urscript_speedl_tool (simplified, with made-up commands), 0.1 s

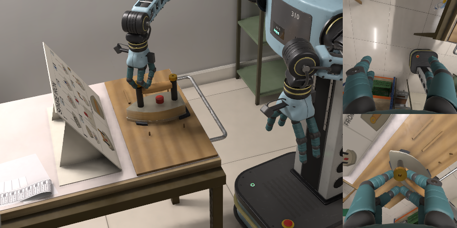R -148 903 1378, 0 100 0, 47 0 88, 20, tips 19 -17 130, 19 19 131, -19 6 127, -19 -7 127. L 239 779 920, 0 100 0, -44 0 90, 112, tips 19 66 131, 19 -66 131, -19 -66 131, -19 66 131. Base. Camera 1057, -4 60 80, 100 6 0

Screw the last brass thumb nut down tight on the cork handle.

right: speedl(in_tool([0.007, -0.044, 0.001, -0.01, 0.00, 2.22]), a=5)
right: rq_move(244)
right: set_thumb([0.000, 0.000, 0.000])
right: set_index([0.000, 0.000, 0.000])
right: set_middle([0.000, 0.000, 0.000])
right: set_ring([0.000, 0.000, 0.000])
left: speedl(in_tool([0.000, 0.000, 0.000, 0.00, 0.00, 0.00]), a=5)
left: rq_move(0)
left: set_thumb([0.000, 0.000, 0.000])
left: set_index([0.000, 0.000, 0.000])
left: set_middle([0.000, 0.000, 0.000])
left: set_ring([0.000, 0.000, 0.000])
set_base([0.000, 0.000, 0.00])
